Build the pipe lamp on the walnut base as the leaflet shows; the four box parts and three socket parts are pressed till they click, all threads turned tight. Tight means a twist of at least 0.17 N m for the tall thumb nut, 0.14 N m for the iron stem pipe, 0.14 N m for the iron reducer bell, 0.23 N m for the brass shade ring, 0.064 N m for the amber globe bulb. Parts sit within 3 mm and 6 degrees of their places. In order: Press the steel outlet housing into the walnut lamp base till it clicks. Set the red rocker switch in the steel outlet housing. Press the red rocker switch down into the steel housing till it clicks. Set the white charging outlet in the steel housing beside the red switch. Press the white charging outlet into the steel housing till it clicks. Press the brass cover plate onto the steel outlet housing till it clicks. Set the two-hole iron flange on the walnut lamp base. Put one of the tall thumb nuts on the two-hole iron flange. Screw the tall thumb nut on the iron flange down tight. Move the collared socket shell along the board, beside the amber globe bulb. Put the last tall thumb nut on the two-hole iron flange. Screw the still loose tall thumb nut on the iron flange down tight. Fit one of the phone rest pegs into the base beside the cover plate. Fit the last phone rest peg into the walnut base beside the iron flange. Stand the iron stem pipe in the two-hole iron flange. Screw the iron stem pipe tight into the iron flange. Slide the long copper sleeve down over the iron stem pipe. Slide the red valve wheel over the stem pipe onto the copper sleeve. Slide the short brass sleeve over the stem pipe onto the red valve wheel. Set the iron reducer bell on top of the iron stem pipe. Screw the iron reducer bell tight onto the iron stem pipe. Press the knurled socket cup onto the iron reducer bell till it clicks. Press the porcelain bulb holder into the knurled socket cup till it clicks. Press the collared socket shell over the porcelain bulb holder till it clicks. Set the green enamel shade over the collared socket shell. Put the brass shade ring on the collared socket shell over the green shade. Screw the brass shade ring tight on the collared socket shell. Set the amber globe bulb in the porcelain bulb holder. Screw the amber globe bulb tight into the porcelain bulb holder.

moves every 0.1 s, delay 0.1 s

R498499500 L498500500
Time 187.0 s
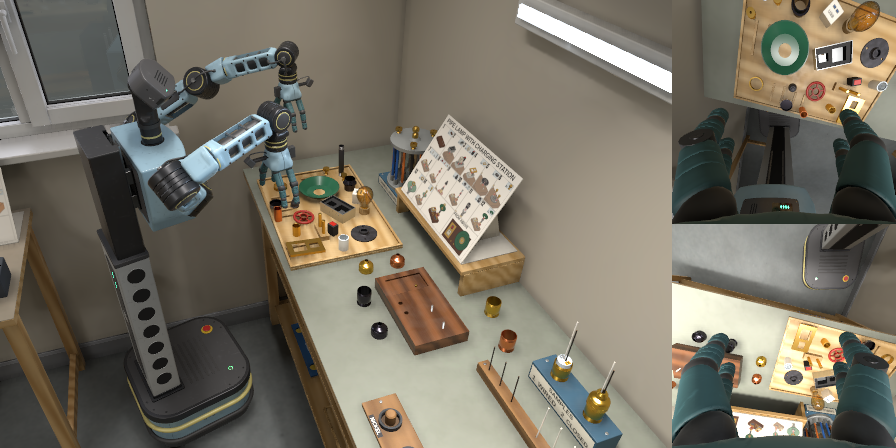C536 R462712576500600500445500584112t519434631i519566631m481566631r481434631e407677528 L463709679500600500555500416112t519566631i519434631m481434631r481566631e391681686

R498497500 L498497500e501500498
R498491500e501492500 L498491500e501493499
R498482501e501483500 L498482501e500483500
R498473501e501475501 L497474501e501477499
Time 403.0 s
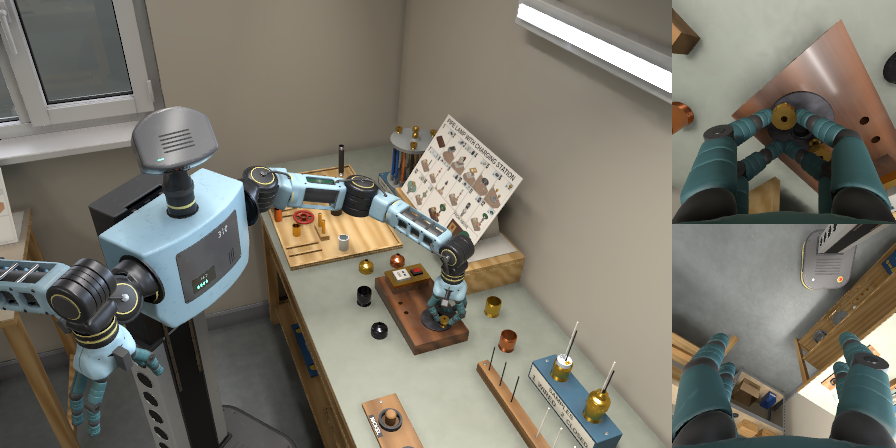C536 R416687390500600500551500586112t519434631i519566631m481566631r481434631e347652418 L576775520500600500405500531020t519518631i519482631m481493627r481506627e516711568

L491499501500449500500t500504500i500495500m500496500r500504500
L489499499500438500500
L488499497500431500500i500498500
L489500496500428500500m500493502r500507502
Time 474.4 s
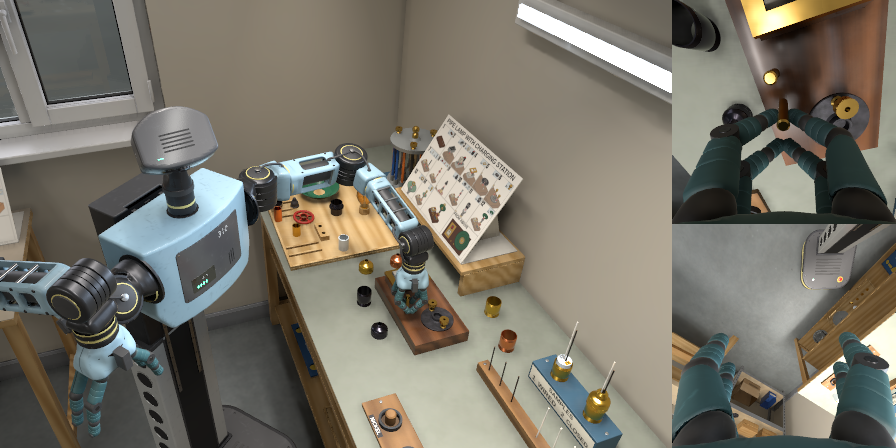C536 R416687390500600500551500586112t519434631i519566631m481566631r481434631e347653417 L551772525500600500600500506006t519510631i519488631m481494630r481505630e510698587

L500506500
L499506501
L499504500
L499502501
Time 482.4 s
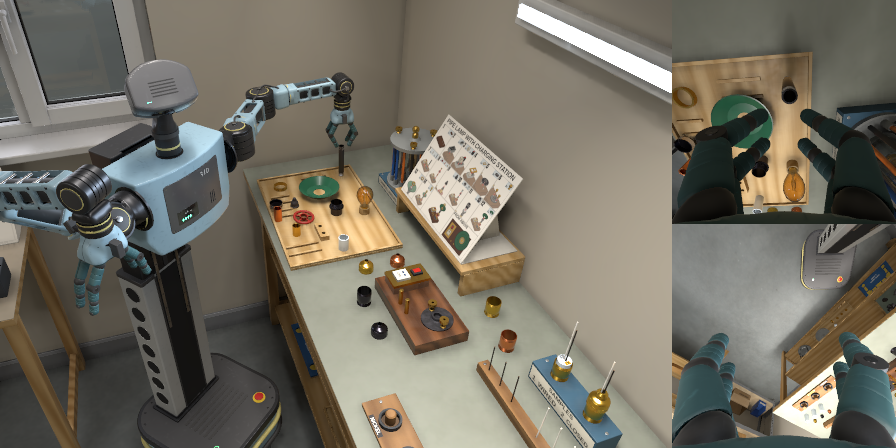C536 R394687453500600500551500586112t519434631i519566631m481566631r481434631e325653479 L506749718500600499597500523032t519525631i519476631m481476631r481524631e439696681

L499506507
hold
L500500500501500500500
hold
hold
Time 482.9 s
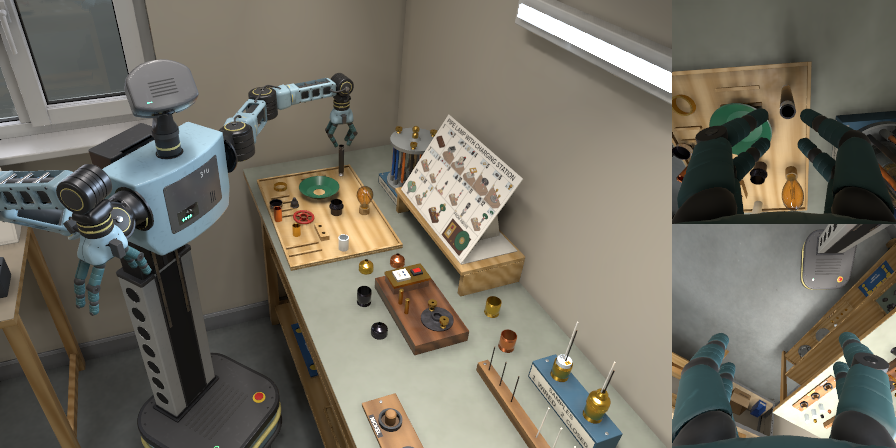C536 R394687453500600500551500586112t519434631i519566631m481566631r481434631e326653479 L506751721500600500597500524032t519525631i519476631m481476631r481524631e441696681

hold
hold
L500500497
hold
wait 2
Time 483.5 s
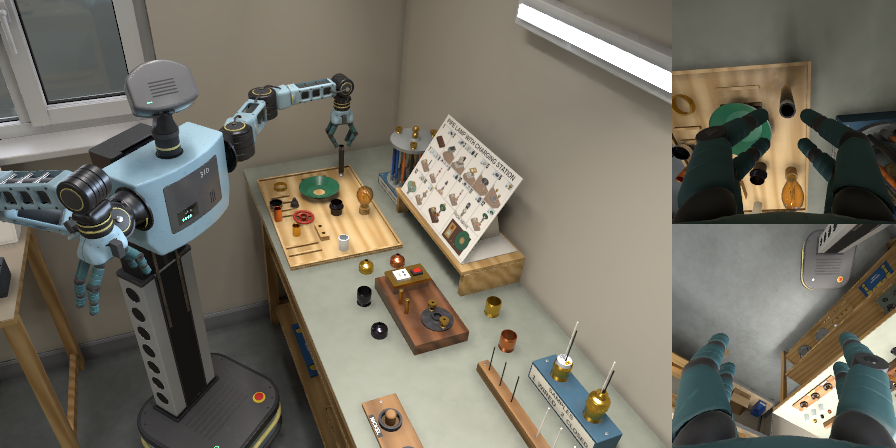C536 R394687453500600500551500586112t519434631i519566631m481566631r481434631e326653479 L506751720500600500597500524032t519525631i519476631m481476631r481524631e441696681

hold
L500507499e499505499
L502516498e502507499
L503525497e501509498
L503531497
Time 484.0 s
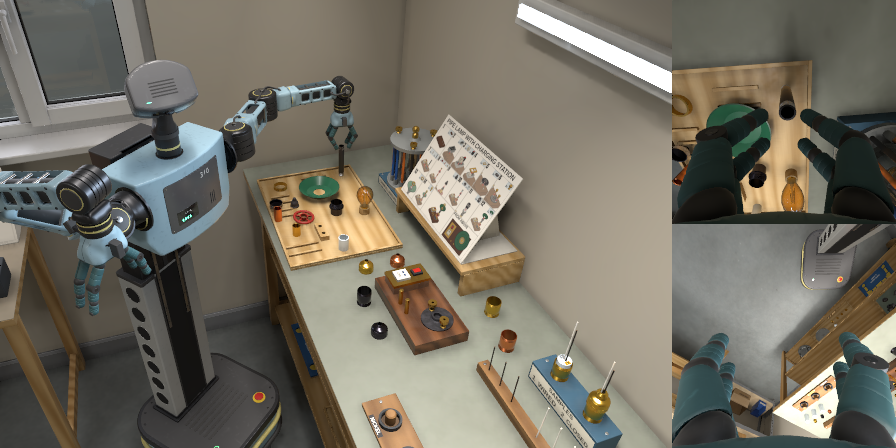C536 R394687453500600500551500586112t519434631i519566631m481566631r481434631e326653479 L506754720500600500597500524032t519525631i519476631m481476631r481524631e441697680

L502534498
L501534498
L500529499
L499523499
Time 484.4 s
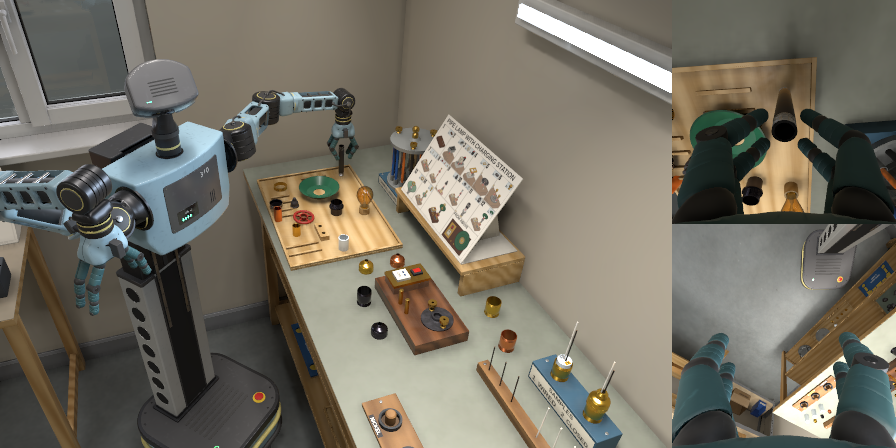C536 R394687453500600500551500586112t519434631i519566631m481566631r481434631e325653479 L507766720500600500597501524032t519525631i519476631m481476631r481524631e443699680

L499516500
L499510500
hold
hold
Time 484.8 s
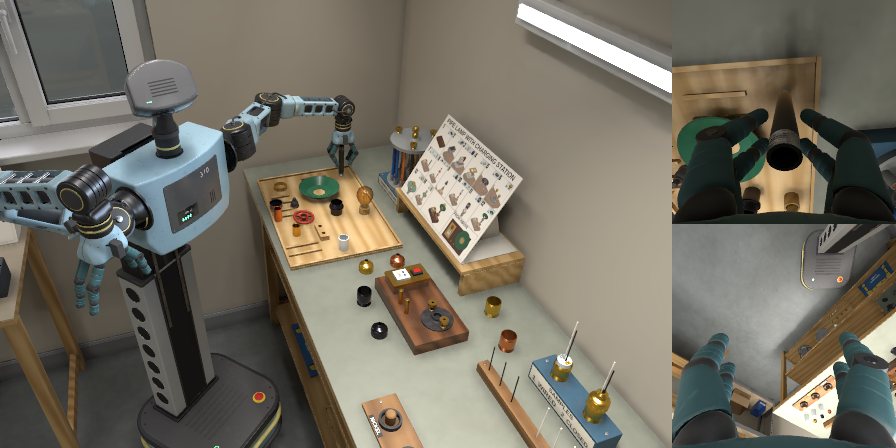C536 R394687453500600500551500586112t519434631i519566631m481566631r481434631e325653479 L507772720500600500597500524032t519525631i519476631m481476631r481524631e444701680

hold
hold
L499500500501500499500
hold
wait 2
